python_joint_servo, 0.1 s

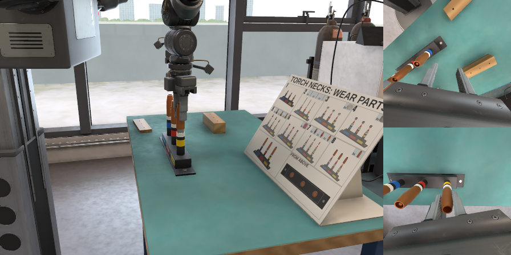R joints 102 -1 -118 115 -60 0 0, 390 -27 160, 0 0 -100, 40 -91 0, 25. L joints 107 32 -116 133 -68 0 -30, 396 220 212, 0 0 -100, 61 79 0, 46. Torso joints 832. Base. Camera 360 -921 414, 7 95 -31, 100 -7 1
right.servo_j([1.782, -0.025, -2.051, 2.010, -1.046, -0.006, -0.005])
right.gripper.move(0.025)
left.servo_j([1.872, 0.561, -2.020, 2.325, -1.189, -0.006, -0.519])
left.gripper.move(0.046)
torso.move(0.832)
base.move(0.000, 0.000, 0.000)

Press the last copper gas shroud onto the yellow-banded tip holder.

right.servo_j([1.790, -0.027, -2.062, 2.012, -1.032, -0.004, -0.221])
right.gripper.move(0.014)
